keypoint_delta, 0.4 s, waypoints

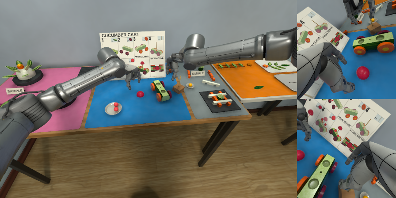R 124 441 636, -9 99 -7, -31 3 95, 30, tips 13 19 134, 17 83 136, 7 47 81, -10 43 71. L -80 480 605, 7 100 -1, -59 4 -81, 39, tips 12 -13 134, 16 -89 136, 7 -47 80, -11 -43 71. Base. Camera 557, 0 71 71, 100 0 0

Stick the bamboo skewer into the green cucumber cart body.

R578516521426480491436479457t503514500i500489499m500500500r500500500 L533532491494499498500501494t500500500i500501500m500500500r500500499 B500500500
